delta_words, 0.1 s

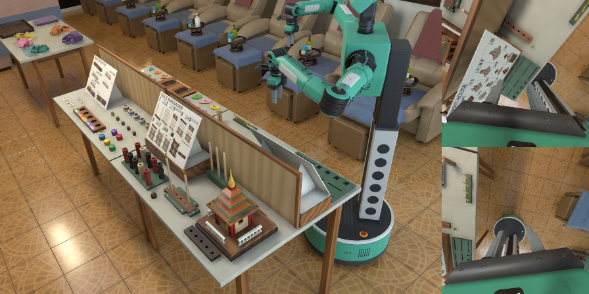R 378 885 2371, -1 100 -1, 51 1 86, 48. L 209 887 1668, 1 100 0, 50 -1 86, 52. Base. Camera 2166, -4 57 82, 100 7 0

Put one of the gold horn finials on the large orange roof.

R right 1 tipaway 0 L right 1 tipaway 0 B517488506
